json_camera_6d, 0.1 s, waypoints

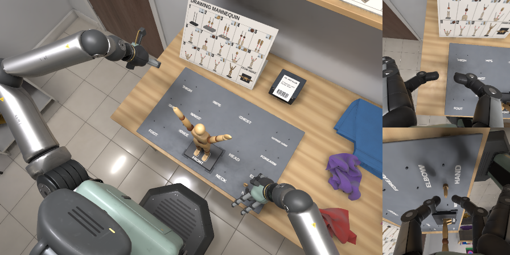R 236 234 928, -20 12 97, -56 80 -21, 22, tips 0 -21 145, 23 103 129, 0 19 146, -23 98 133. L -160 -273 941, 35 -12 93, 82 51 -25, 26, tips 0 23 129, 23 -100 132, 0 -21 131, -23 -103 129. Base. Camera 1049, -9 -32 -94
{"right": {"position": [0.236, 0.234, 0.928], "rotation": [0.802, 0.590, 0.098, -0.562, 0.799, -0.213], "gripper": 0.022, "thumb": [0.000, -0.021, 0.145], "index": [0.023, 0.103, 0.129], "middle": [0.000, 0.019, 0.146], "ring": [-0.023, 0.098, 0.133]}, "left": {"position": [-0.160, -0.273, 0.941], "rotation": [0.441, -0.853, -0.278, 0.825, 0.507, -0.250], "gripper": 0.026, "thumb": [0.000, 0.023, 0.129], "index": [0.023, -0.100, 0.132], "middle": [0.000, -0.021, 0.131], "ring": [-0.023, -0.103, 0.129]}, "base": [0.000, 0.000, 0.000]}

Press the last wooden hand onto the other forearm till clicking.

{"right": {"position": [0.234, 0.234, 0.935], "rotation": [0.802, 0.590, 0.098, -0.562, 0.799, -0.213], "gripper": 0.022, "thumb": [0.000, -0.021, 0.145], "index": [0.023, 0.101, 0.130], "middle": [0.000, 0.019, 0.146], "ring": [-0.023, 0.103, 0.128]}, "left": {"position": [-0.160, -0.274, 0.942], "rotation": [0.443, -0.853, -0.277, 0.822, 0.509, -0.254], "gripper": 0.027, "thumb": [0.000, 0.023, 0.129], "index": [0.023, -0.104, 0.128], "middle": [0.000, -0.021, 0.131], "ring": [-0.023, -0.102, 0.130]}, "base": [0.000, 0.000, 0.000]}
